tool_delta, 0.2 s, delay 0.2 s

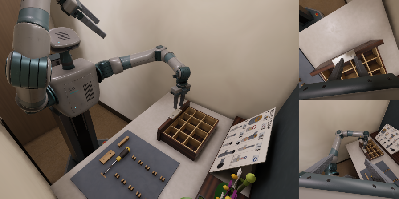R -229 172 778, 54 72 44, 41 24 -88, 128. L 218 687 843, 1 100 -1, 84 -1 54, 42. Base. Camera 849, 2 60 80, 100 -3 0

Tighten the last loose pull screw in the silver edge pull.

R500500500 L514416435484481500528 B500500500
